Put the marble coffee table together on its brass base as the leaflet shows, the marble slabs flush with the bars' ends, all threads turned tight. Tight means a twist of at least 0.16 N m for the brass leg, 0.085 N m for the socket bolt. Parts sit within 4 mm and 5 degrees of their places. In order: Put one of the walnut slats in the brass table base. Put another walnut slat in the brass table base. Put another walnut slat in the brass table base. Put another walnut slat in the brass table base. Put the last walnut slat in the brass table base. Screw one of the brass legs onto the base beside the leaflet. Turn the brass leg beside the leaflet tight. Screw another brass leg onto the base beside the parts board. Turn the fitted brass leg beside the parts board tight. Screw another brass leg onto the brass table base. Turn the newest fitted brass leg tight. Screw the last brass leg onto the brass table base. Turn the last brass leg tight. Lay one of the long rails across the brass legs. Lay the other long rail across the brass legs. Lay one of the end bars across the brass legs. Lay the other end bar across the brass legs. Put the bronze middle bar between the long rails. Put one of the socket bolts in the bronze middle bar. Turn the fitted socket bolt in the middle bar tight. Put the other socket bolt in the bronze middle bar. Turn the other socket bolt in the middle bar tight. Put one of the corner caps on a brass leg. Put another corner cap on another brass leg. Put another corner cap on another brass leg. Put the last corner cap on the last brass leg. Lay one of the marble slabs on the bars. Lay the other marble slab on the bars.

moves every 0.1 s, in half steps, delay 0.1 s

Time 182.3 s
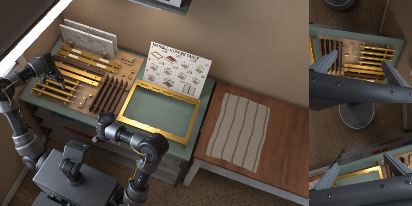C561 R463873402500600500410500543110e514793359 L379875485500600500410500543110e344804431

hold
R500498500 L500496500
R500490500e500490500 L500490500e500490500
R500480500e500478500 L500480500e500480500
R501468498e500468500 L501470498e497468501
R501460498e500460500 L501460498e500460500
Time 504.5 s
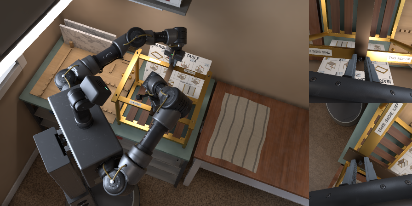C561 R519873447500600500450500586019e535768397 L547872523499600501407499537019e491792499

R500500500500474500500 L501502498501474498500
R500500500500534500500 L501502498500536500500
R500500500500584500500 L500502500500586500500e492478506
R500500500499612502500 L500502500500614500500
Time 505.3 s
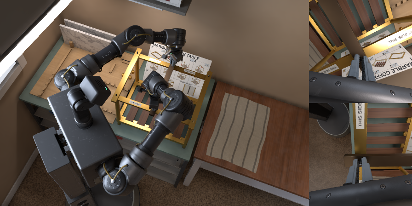C561 R519872448500600500523500597008e539772397 L547872522499600500459500591009e490789500

R501500498500616500500 L500502500500618500500
R499500497500614500500 L501502498500618500500e497500503
R499500497500616500500 L501502498500618500500
R499500497499616502500 L501502498498620499500e499506502
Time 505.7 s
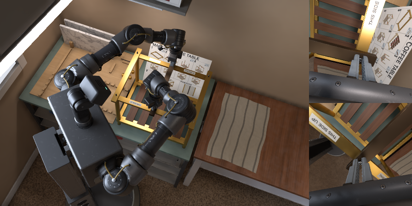C561 R519872448500600501586500551008e543777396 L547872523500600501540500592009e490787500

R499500497499616502500 L501502498498620499500e499504502
R499500497500616500500e502508501 L501502498500618500500e502506501
R499500497500616500500 L501502498500618500500e503506499
R499500497500616500500e496494501 L501502498500618500500e502506501
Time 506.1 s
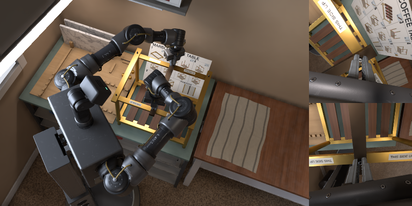C561 R519872448500600501592500462008e545782395 L547872523500600500598500522009e490787500

R499500497499614502500 L501502498498616499500e499504502
R499500497500614500500e495492503 L499502497498616499500
R499500497500616500500 L499502497500618500500e503500497
R497500497500616500500e497498503 L499502497500620500500e503506497
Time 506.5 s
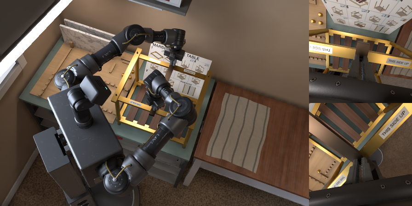C561 R520873448501600501536501407008e544782396 L547873523500600500582500443009e490787500

R498500499499616502500e499500502 L499502497498618499500e503508497
R498500499499616502500e495494503 L499502497498618499500e503502497
R498498499500616500500e497500501 L499502497500618500500e503502497
R498498499500616500500e497498501 L499502497500618500500e503502497
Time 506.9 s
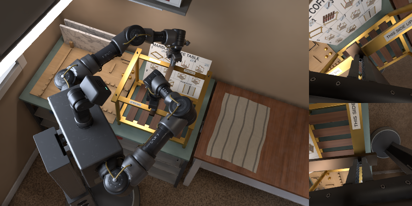C561 R520873447501600500466500406008e544782396 L547873523499600500524500403009e490787500

R498498499500616500500e500500500 L499502497497618501500e503502499
R498498499500616500500e498496499 L499500497497618501500e503504499
R498498499500616500500e500500500 L499500497500618500500e500502500
R498498499500618500500e501496498 L498500499500618500500
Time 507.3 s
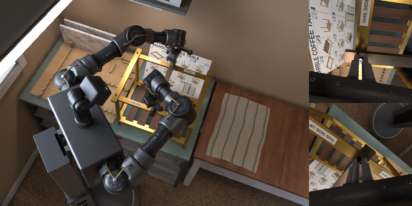C561 R519873447501600500405500469008e544782396 L547873522499600500436500423009e490787500

R498498499500616500500e500498500 L498500499497618501500e501490496
R498498499500614500500 L498500499497618501500
R498498499500608500500 L498500499500610500500
R500498500500572500500 L498500499500572500500
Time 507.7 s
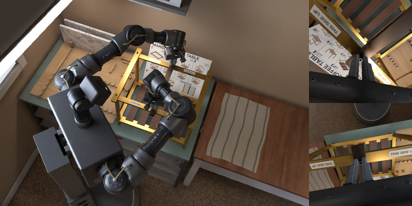C561 R519873447500600499408501538008e544782396 L547873522499600500401499485009e490785499

L498500499500528500500
hold
hold
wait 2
R500498500500496500511 L500500500500496500510
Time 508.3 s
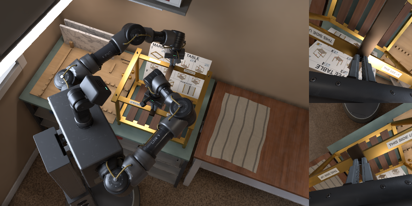C561 R519873447500600499418501557008e545785396 L547873522499600500400499506009e490783499

R500498500500486500500 L500500500500486500500
R500498500500450500500e494480500 L500500500500448500500
R498498499500412500500 L500500500500410500500
R498500499500390500500 L498500499500388500500
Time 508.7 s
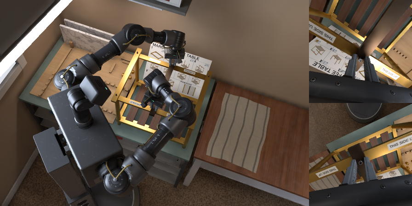C561 R519872447500600499411500545019e544783396 L547873522499600500400499491019e490784499

R500500500502388501500 L498500499500384500500
R500500500502386501500e490472499 L501500498502382501500
R501500498500386500500 L501500498502384501500
R501500498500386500500 L501500498500386500500
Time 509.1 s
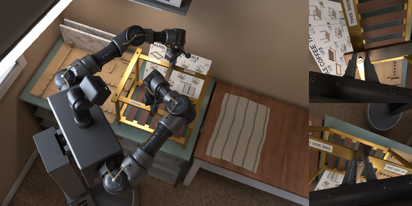C561 R519873448500600500405500469019e543778396 L547873523499600500437499422019e490789500

R500500500500386500500e482470503 L500500500500384500500e502508501
R498498499500386500500 L500500500500384500500e501498498
R498498499500386500500 L500498500502384501500e497494503
R500500500500386500500 L498498499502382501500
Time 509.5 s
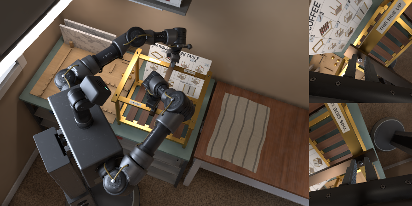C561 R519873447500600500456500410019e539772397 L547873522499600499513499401019e491791500

R500500500500384500500e494490500 L501498498500382500500e497500501
R500500500500386500500e504502499 L500502500500384500500e496498501
R500500500500386500500 L500500500502384501500e497496503
R500500500500384500500e501498498 L500500500502382501500e499500504
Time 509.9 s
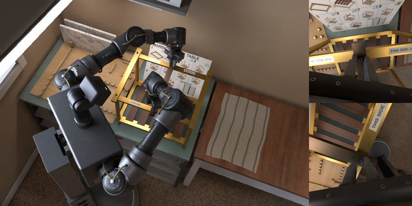C561 R519873447500600500544500410019e537769397 L547873522500600499587500451019e491791500

R499498497500386500500e503500499 L500500500500384500500e497500501
R499498497500388500500e508506496 L500500500500384500500e499498504
R500500500500386500500 L501500498500382500500
R500500500500386500500e500500500 L500498500502384501500e499498502
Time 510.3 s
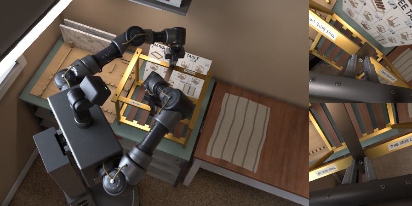C561 R519872447500600500592500460019e537769397 L547873522500600500598500521019e490791500

R502500501500384500500 L500500500500382500500
R500500500499386502500e504504499 L498498499500384500500e500496500
R500500500500386500500e504506499 L498500499500384500500e500498500
R500500500500386500500e503504499 L500498500502384501500e501494498
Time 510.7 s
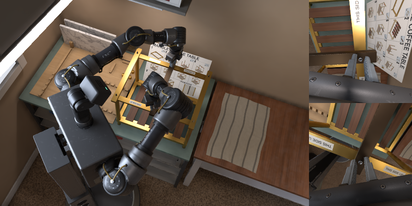C561 R519872447500600500592500538019e537769397 L547873522500600500551500586019e490792500

R501500498500384500500e500502500 L501500498502382501500e501500498
R501500498500386500500 L501500498500382500500e503502497
R500500500500388500500e500498500 L500500500500384500500e501500498
R498498499500386500500 L498500499500384500500
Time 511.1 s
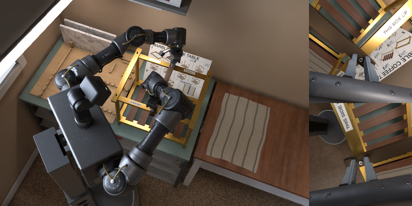C561 R519873447500600500537500593019e537769397 L547873522499600501472499596019e491791500

R498500499499386502500 L498500499500384500500e503508497
R500498500500386500500 L500500500500384500500
R500500500500392500481 L500500500502390501481e506508495
R501500498500426500500 L499500497502424501500
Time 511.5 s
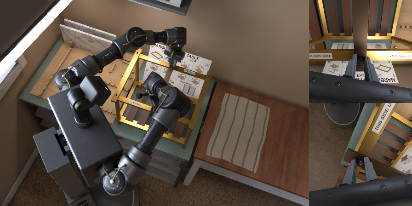C561 R519872447500600500450500586019e533765398 L547873523499600500407499536019e492793499

R501500498500472500500 L500498500500472500500
R500500500500534500500 L500498500500536500500
R500500500500584500500 L500498500500586500500
R500500500500612500500 L500498500500614500500
